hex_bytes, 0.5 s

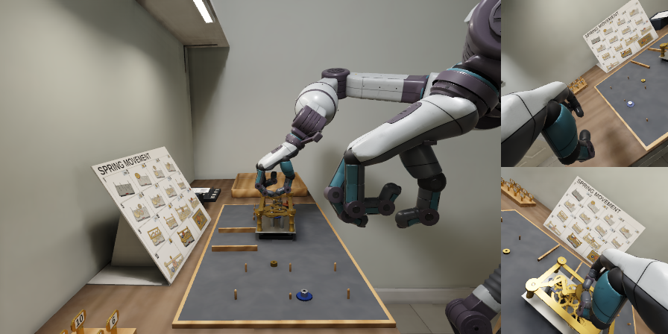R 65 245 917, 0 100 0, -100 0 -8, 0, tips 24 43 133, 28 68 136, 9 56 79. L 166 146 375, 0 100 0, 99 0 -12, 18, tips 24 -31 133, 26 -85 135, 9 -54 93. Base. Camera 357, 0 16 99, 100 3 0

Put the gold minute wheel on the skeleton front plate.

7FA81A82975B7DF7F3FF0800800800800800800800800800800800800800800800D98800800800800800800800800800800800800
